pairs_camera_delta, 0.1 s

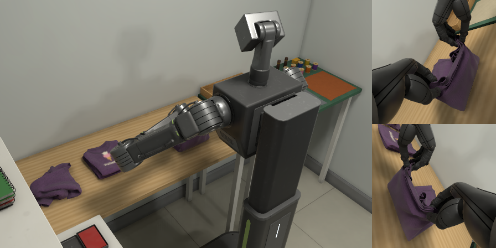R 92 -19 1790, -14 76 63, -93 -33 18, 1, tips 13 36 102, 18 49 105, 3 49 104, -11 45 102, -24 47 92. L -9 23 1729, -5 73 69, 4 69 -72, 0, tips 13 -38 102, 18 -49 105, 3 -50 105, -10 -46 102, -24 -47 92. Base. Camera 1181, 3 -81 -59

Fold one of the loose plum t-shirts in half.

R: position x=-24 y=-30 z=+19 rotation rx=-2.9 ry=+3.1 rz=-3.6 grip=-1 thumb thumb_x=+1 thumb_y=+11 thumb_z=-4 index index_x=+0 index_y=-8 index_z=-3 middle middle_x=+0 middle_y=-3 middle_z=-1 little little_x=+0 little_y=+0 little_z=+0 | L: position x=-25 y=-31 z=+19 rotation rx=-5.4 ry=-0.1 rz=-1.0 thumb thumb_x=+1 thumb_y=-9 thumb_z=-4 index index_x=-1 index_y=+7 index_z=-3 middle middle_x=+0 middle_y=+3 middle_z=-1 ring ring_x=+0 ring_y=-1 ring_z=+0 little little_x=+0 little_y=+0 little_z=+0 | base forward=+0 left=+0 turn_left=+0.0
